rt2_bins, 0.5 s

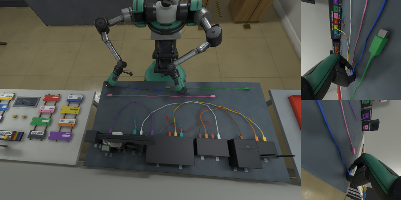R 572 -447 14, -5 -70 -72, 100 -7 0, 3, tips 15 33 124, 16 59 126, 7 44 66, -9 40 58, -21 40 53. L 610 161 15, 5 69 -72, -100 7 0, 4, tips 15 -33 124, 16 -60 125, 7 -44 65, -9 -41 58, -21 -40 53. Base. Camera 1107 11 939, -41 -11 -91, -8 99 -8

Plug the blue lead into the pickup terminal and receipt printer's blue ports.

0 128 128 169 128 128 128 255 127 121 131 127 135 131 128 129 126 127 129 127 128 129 127 128 128 168 128 128 128 253 128 128 128 128 128 128 128 127 127 128 127 127 127 127 127 128 128 128
